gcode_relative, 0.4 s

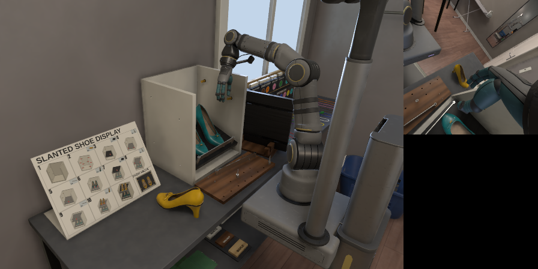R 419 -22 401, 2 -14 -99, -16 98 -14, 43, tips 12 11 105, 20 67 105, 6 67 106. Base. Camera -210 848 773, 58 -68 -45, -75 -66 2

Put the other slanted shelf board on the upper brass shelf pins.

G91 G1 X-0.2 Y-0.6 Z0.1 A0.0 B0.0 C0.0 S43.6
M100 (base) -10.0 -113.0 0.0
